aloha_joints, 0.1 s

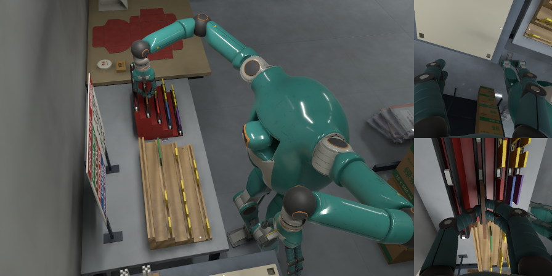R joints 60 95 -47 96 -81 90 33, 417 -478 997, -1 -1 -100, -97 24 1, 0, tips 0 -9 145, 12 9 146, -12 9 146. L joints 116 107 -82 113 -64 104 -58, 332 407 1155, 0 0 -100, 0 -100 0, 126, tips 0 75 145, 12 -74 147, -12 -74 147. Torso joints 476. Base. Camera 717 689 2083, -30 -58 -76, -90 42 4
[2.032, 1.875, -1.428, 1.967, -1.125, 1.821, -1.004, 1.00, 0.000, 0.075, 0.145, 0.012, -0.074, 0.147, -0.012, -0.074, 0.147, 1.051, 1.658, -0.820, 1.682, -1.419, 1.578, 0.575, 0.00, 0.000, -0.009, 0.145, 0.012, 0.009, 0.146, -0.012, 0.009, 0.146, 0.476, 0.000, 0.000, 0.000]

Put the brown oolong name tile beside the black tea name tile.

[2.032, 1.875, -1.428, 1.966, -1.125, 1.821, -1.005, 1.00, 0.000, 0.075, 0.145, 0.012, -0.074, 0.147, -0.012, -0.074, 0.147, 1.041, 1.652, -0.824, 1.680, -1.426, 1.565, 0.574, 0.00, 0.000, 0.007, 0.137, 0.012, -0.003, 0.141, -0.012, -0.004, 0.140, 0.476, 0.000, 0.000, 0.000]
